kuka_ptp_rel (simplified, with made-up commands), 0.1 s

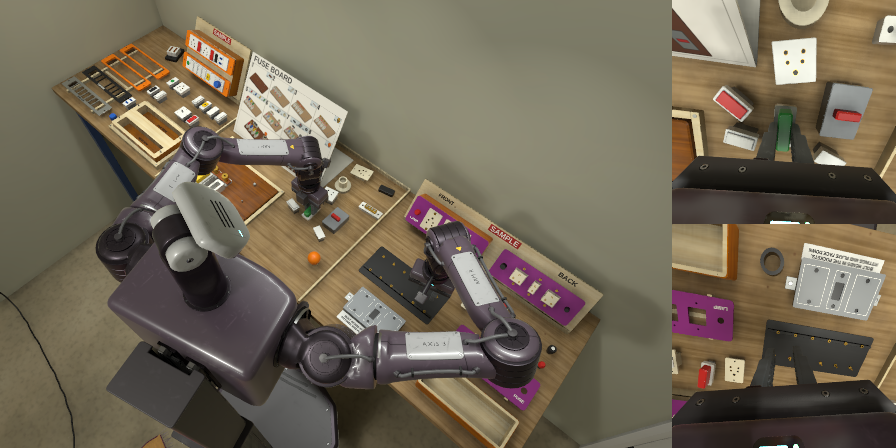R joints 116 67 -129 112 -72 3 -48, 419 -336 130, 0 0 -100, 0 100 0, 24. L joints 88 12 -116 61 -65 10 -51, 575 101 38, 0 0 -100, -22 -98 0, 17. Torso joints 807. Base. Camera -139 -340 1270, 48 24 -85, 45 -89 0

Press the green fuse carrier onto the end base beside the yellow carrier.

R: PTP_REL {A1 0.02, A2 0.07, A3 -0.01, A4 0.07, A5 -0.01, A6 -0.04, A7 0.01}
L: PTP_REL {A1 1.18, A2 0.56, A3 0.59, A4 1.32, A5 -1.04, A6 0.13, A7 0.42}
L: GRIP(0.0)
